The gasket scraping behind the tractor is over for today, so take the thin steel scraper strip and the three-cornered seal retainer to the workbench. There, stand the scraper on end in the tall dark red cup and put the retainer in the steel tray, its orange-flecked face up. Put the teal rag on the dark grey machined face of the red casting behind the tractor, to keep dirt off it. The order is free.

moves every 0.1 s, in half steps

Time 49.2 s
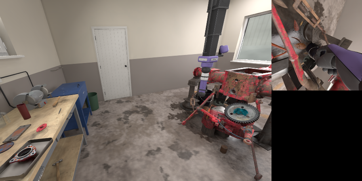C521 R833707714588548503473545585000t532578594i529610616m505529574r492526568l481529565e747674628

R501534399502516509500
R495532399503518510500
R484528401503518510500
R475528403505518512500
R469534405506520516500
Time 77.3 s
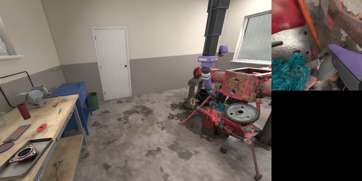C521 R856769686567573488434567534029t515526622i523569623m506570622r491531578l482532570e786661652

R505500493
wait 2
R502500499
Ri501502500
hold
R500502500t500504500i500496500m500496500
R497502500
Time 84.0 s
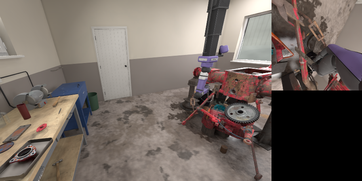C521 R818700697586546523453555569000t520542621i524556621m506549620r492529564l483531556e728671616

R461422565515490490500
R465424569516490491500
R474430577518492493500
R482438586517492496500t496521489i500484494m500492495
R492446596516492500500
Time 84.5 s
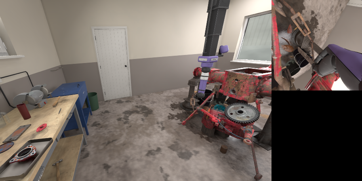C521 R810681718586537536450546573000t518542621i520556621m504548620r492529564l483531556e737672615

R502454601514494501500
R508462606513496502500
R513468605511498504500t495521489m502491495
R513466605508498504500
R510464604508498504500
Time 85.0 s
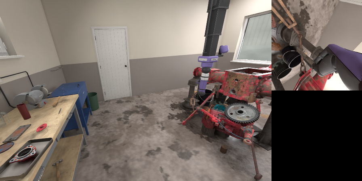C521 R812672744584536541447538576000t518542621i521556621m505548620r492529564l483531556e751673635

R504460604508498504500t494521489m500491495
R499454601510498505500
R492450599508498506500t493521489m499492496
R488448597508498506500
R484444595507496505500
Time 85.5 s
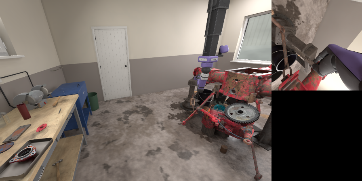C521 R810658774581537545444529578000t516542621i521555621m502549621r492529564l483531556e759667659

R478440592507496505500t493522489m502489494
R473438589508498506500
R467436585508498506500
R464432581506498508500t493522488i500486495m499491495
R463430576506496508500
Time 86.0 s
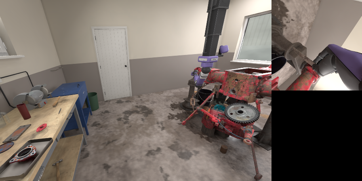C521 R801641797578539549441521578000t516541622i522554621m504550622r492529564l483531556e760656681

R457428573506496508500
R455426570506498508500t494524487i498491496m501488492
R451424566506498508500i498493497m502487492
R448422562506496508500
R446422557506496508500t498524487m498488493
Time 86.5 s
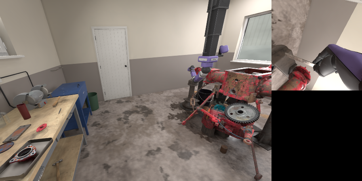C521 R788620815574542553437512577000t511540621i522551620m507552622r492529564l483531556e756641699

R443420554506496508500
R439418549505496509500
R438416542504496507500t502524488i499495498m496487493
R437416537505498509500
R435416534505498509500t506524489i499494498m496483492
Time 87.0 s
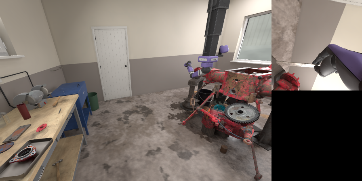C521 R770598827569545557435503576000t508542620i522550620m509553623r492529564l483531556e749623711

R434414530505496509500
R434414524505496509500t507525489m496481490
R433414520505496509500t509526488
R432414516503496510500
R435418510502496509500
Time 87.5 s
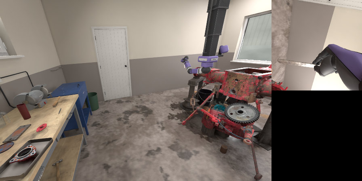C521 R752575832562549561432495573000t508541621i522550620m507553623r492529564l483531556e739603718

R444428505504496507500t510527487i499495498m497481489
R457448502502496506500
R474466501501498504500t510527486m497480488
R487482500
Rt511527486
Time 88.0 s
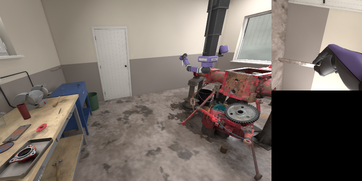C521 R744564832559550563431491572000t509541621i522550620m507553624r492529564l483531556e734592720

hold
Rt512527486
hold
Rt513528485m497479487 B497500503
B492501507
